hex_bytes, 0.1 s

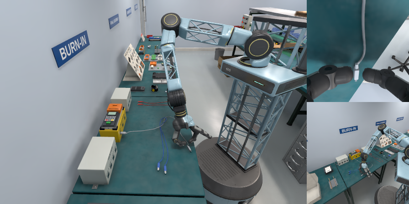R 181 729 679, 24 93 -28, 95 -16 27, 13, tips 0 -19 158, 30 125 157, 0 17 160, -30 125 157. Base. Camera 756, -1 55 84, 100 2 0

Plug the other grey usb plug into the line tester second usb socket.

80E7F8825800800800E92800800800800800800800800800800800800800800800
